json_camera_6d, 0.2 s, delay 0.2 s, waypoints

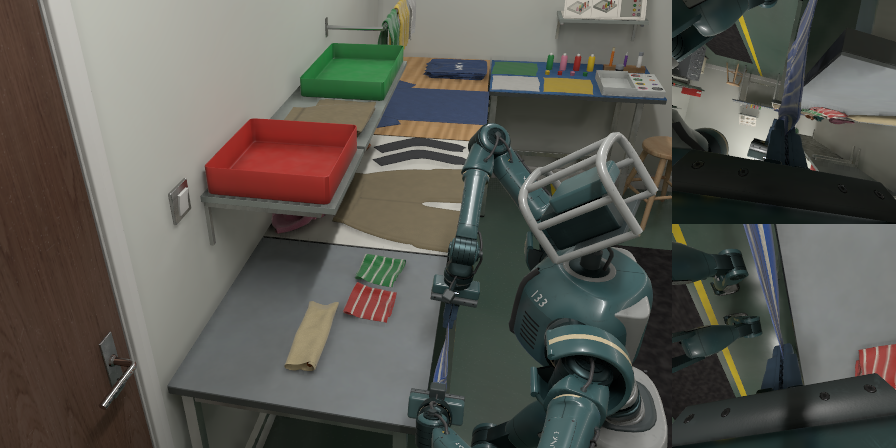R 280 245 1542, -8 87 49, -98 -17 14, 2. L 228 363 1367, 22 -14 96, -97 -10 21, 2. Base. Camera 1095, -3 -86 -51
{"right": {"position": [0.280, 0.245, 1.542], "rotation": [-0.200, 0.463, -0.864, -0.976, -0.169, 0.136], "gripper": 0.002}, "left": {"position": [0.228, 0.363, 1.367], "rotation": [-0.063, 0.986, 0.156, -0.973, -0.096, 0.212], "gripper": 0.002}, "base": [0.000, 0.000, 0.000]}

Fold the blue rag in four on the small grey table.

{"right": {"position": [0.278, 0.252, 1.546], "rotation": [-0.199, 0.465, -0.863, -0.976, -0.169, 0.134], "gripper": 0.000}, "left": {"position": [0.226, 0.371, 1.371], "rotation": [-0.058, 0.986, 0.159, -0.972, -0.092, 0.215], "gripper": 0.000}, "base": [0.000, 0.000, 0.000]}
